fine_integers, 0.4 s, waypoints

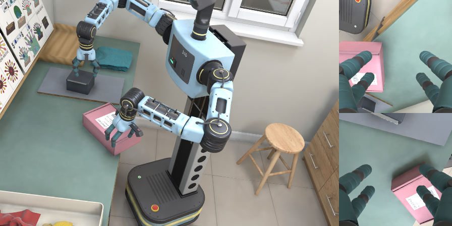R 459 -255 1022, 0 0 -100, -97 24 0, 66, tips 18 -41 131, 19 41 131, -19 41 131, -19 -41 131. L 455 194 1022, 7 -19 -98, 94 34 0, 66, tips 19 41 131, 19 -41 131, -19 -41 131, -19 41 131. Base. Camera 842 1037 1960, -44 -63 -64, -88 44 18
45921,-25497,102163,-19358,24723,36,6560,1839,-4092,13098,1857,4089,13113,-1857,4090,13115,-1857,-4093,13124,45540,19388,102246,17002,24313,-1753,6593,1887,4138,13128,1857,-4075,13085,-1857,-4098,13118,-1857,4072,13138,0,0,0

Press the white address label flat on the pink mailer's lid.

43597,-20797,100663,-20935,21341,-1571,10812,1839,-6426,13104,1857,6383,13120,-1857,6393,13120,-1857,-6399,13129,45511,19361,102256,17000,24307,-1751,6641,1887,4161,13122,1857,-4110,13085,-1857,-4133,13118,-1857,4142,13115,-2,-4,0
